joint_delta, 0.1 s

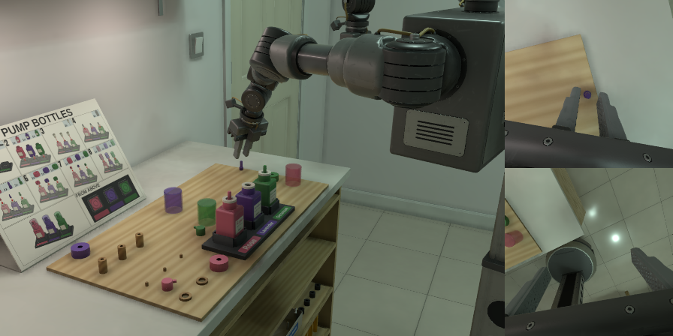R joints 130 39 -122 111 -75 27 156, 489 -311 298, 0 0 -100, 0 -100 0, 110. L joints 90 -12 -124 46 -50 6 -38, 697 -29 66, 36 -10 -93, -26 -97 0, 24. Torso joints 804. Base. Camera -285 1118 595, 59 -72 -36, -77 -63 0

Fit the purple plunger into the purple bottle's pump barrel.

L499504495504512506482500 B500500500
